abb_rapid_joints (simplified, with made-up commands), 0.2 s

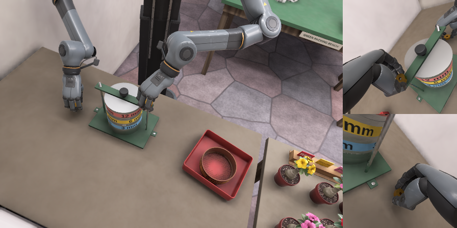R joints -17 52 -28 110 6 -39 48, 433 -324 842, 0 -1 -100, 100 1 0, 20, tips 17 27 124, 25 61 125, 6 65 125, -13 57 121. L joints 46 40 -66 111 38 -57 34, 518 -42 1006, 0 -1 -100, -68 74 0, 20, tips 16 -28 123, 25 -64 124, 6 -66 124, -14 -60 121. Torso joints 800. Base. Camera 1005 -62 1639, -56 13 -82, 2 99 14
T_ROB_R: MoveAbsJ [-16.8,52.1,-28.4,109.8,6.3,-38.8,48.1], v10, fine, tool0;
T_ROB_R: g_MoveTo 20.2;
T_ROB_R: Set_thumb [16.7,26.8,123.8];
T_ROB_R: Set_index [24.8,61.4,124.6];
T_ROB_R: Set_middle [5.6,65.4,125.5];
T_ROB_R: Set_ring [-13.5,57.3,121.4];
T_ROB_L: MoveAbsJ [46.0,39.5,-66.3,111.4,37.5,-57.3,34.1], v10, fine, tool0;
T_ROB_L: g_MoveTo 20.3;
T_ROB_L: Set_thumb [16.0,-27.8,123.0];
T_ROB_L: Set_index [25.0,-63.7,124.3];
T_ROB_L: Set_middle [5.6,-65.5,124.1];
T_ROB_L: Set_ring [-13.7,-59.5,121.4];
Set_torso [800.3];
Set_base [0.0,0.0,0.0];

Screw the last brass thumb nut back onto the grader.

T_ROB_R: MoveAbsJ [-17.2,52.8,-28.0,111.3,6.8,-39.6,48.2], v40, fine, tool0;
T_ROB_R: g_MoveTo 5.2;
T_ROB_R: Set_thumb [16.9,34.8,122.1];
T_ROB_R: Set_index [24.8,57.8,123.7];
T_ROB_R: Set_middle [5.6,59.8,123.5];
T_ROB_R: Set_ring [-13.7,57.2,121.4];
T_ROB_L: MoveAbsJ [45.9,39.5,-66.3,111.6,37.4,-57.3,34.3], v10, fine, tool0;
T_ROB_L: g_MoveTo 5.4;
T_ROB_L: Set_thumb [20.0,-49.6,116.1];
T_ROB_L: Set_index [24.0,-51.2,120.2];
T_ROB_L: Set_middle [5.6,-56.0,120.1];
T_ROB_L: Set_ring [-13.9,-59.4,121.4];
